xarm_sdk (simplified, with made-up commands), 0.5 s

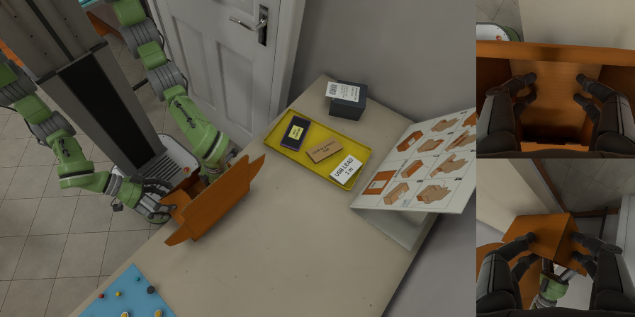R 514 -100 854, 60 47 -64, -79 49 -38, 53, tips 19 -38 146, 18 31 146, -18 35 146, -18 -36 146. L 582 42 818, -1 -2 -100, 100 -2 -1, 62, tips 19 40 147, 18 -38 147, -18 -40 147, -18 39 146. Base. Camera 872 -138 1578, -36 34 -87, 74 68 -4
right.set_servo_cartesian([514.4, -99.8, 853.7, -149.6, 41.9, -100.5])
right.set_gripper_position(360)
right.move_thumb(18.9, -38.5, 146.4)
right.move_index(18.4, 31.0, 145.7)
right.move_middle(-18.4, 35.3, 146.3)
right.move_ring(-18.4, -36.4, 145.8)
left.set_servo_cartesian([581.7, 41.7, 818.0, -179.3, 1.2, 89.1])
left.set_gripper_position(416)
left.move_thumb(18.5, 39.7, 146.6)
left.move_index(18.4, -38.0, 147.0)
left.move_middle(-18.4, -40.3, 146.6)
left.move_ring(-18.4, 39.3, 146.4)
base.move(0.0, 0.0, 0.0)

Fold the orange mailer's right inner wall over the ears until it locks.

right.set_servo_cartesian([515.6, -99.2, 847.1, -150.8, 41.9, -101.1])
right.set_gripper_position(370)
right.move_thumb(18.9, -36.3, 146.4)
right.move_index(18.4, 34.8, 146.3)
right.move_middle(-18.4, 34.1, 146.3)
right.move_ring(-18.4, -36.7, 146.5)
left.set_servo_cartesian([579.4, 14.3, 870.7, -180.1, 12.3, 87.2])
left.set_gripper_position(424)
left.move_thumb(18.5, 40.1, 146.7)
left.move_index(18.4, -38.5, 147.1)
left.move_middle(-18.4, -40.2, 146.6)
left.move_ring(-18.4, 39.3, 147.0)
base.move(0.0, -0.1, 0.0)
